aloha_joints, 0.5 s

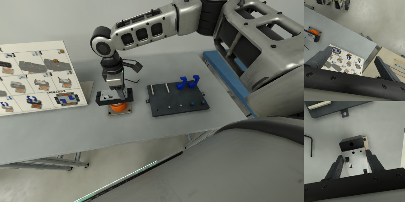R joints 99 17 -105 94 96 -77 0, 432 -25 118, 2 -1 -100, -97 25 -2, 58. L joints 2 142 16 78 141 -111 5, 324 393 495, 0 0 -100, 0 100 0, 110. Torso joints 456. Base. Head -23 54. Camera 106 -28 459, 54 -23 -81, -39 -92 0
[0.037, 2.470, 0.272, 1.370, 2.460, -1.933, 0.087, 1.00, 1.725, 0.294, -1.837, 1.647, 1.681, -1.344, -0.001, 0.52, 0.456, 0.000, 0.000, 0.000, -0.401, 0.950]

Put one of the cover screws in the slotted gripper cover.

[0.036, 2.470, 0.273, 1.369, 2.461, -1.933, 0.087, 1.00, 1.722, 0.299, -1.835, 1.646, 1.687, -1.344, -0.007, 0.62, 0.456, 0.000, 0.000, 0.000, -0.398, 0.948]
